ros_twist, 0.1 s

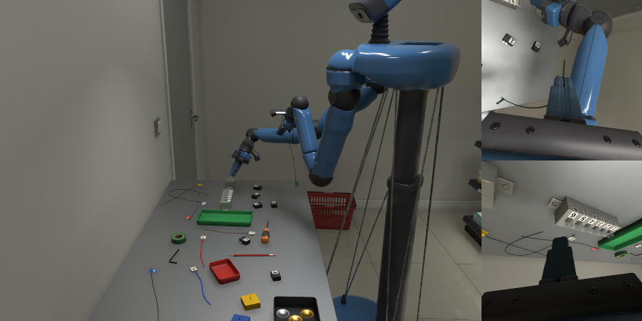R 704 39 113, 22 55 -81, -93 36 0, 0. L 462 -12 349, 60 -35 -72, 28 -74 61, 0. Base. Camera -441 1702 853, 52 -79 -32, -84 -54 -2

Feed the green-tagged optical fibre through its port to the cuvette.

right_twist: {linear: {x: 0.000, y: 0.000, z: 0.000}, angular: {x: 0.00, y: 0.00, z: 0.00}}
right_gripper: {position: 0.000}
left_twist: {linear: {x: 0.000, y: 0.000, z: 0.000}, angular: {x: 0.00, y: 0.00, z: 0.00}}
left_gripper: {position: 0.000}
cmd_vel: {linear: {x: 0.000, y: 0.000}, angular: {z: 0.00}}
